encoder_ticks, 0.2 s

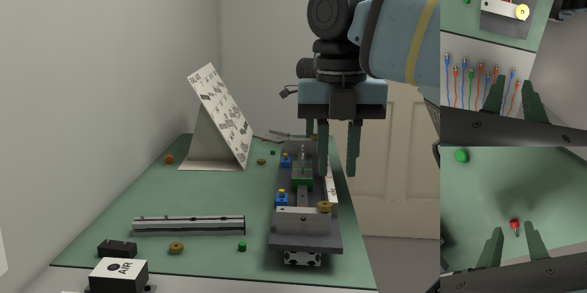R joints 105 78 -86 127 -95 87 53, 382 -359 910, 0 0 -100, -7 -100 0, 32. L joints 146 79 -101 124 -74 103 -44, 370 380 1066, 0 0 -100, -100 1 0, 26. Torso joints 420. Base. Camera 428 964 1268, 17 -94 -28, -98 -17 -3
3248,2930,1068,3489,966,3038,2650,32,3712,2946,902,3454,1207,3222,1543,26,420,0,0,2048

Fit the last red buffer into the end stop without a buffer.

3217,2929,1054,3481,938,3001,2642,32,3712,2946,902,3454,1207,3222,1543,26,420,0,0,2048
